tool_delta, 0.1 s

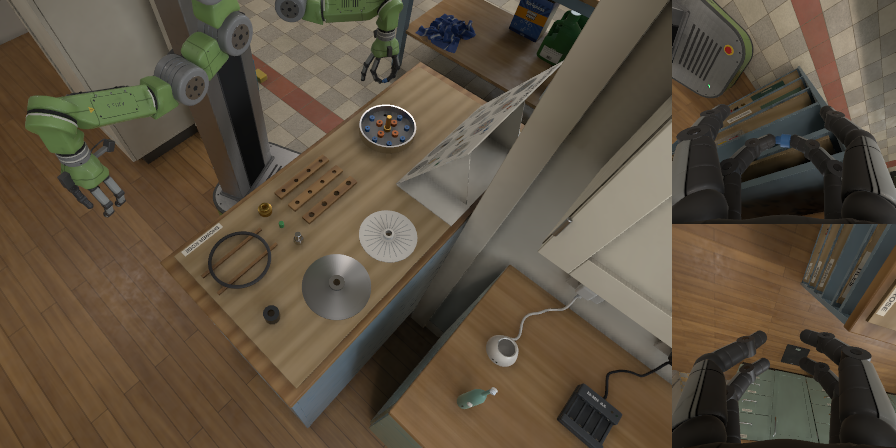R -542 835 524, -6 99 -13, 90 -1 -43, 36, tips 18 -26 146, 18 26 147, -18 26 147, -18 -26 147. L 189 1029 1202, 4 99 -13, 96 0 29, 103, tips 18 49 152, 18 -69 148, -18 -17 145, -18 14 144. Base. Camera 1835, 2 87 49, 100 -2 0

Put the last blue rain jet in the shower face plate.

R501500499500500500499t500500500i500500500m500500500r500500500 L500501500500500500499i500500500m500507497r500492497 B486457500
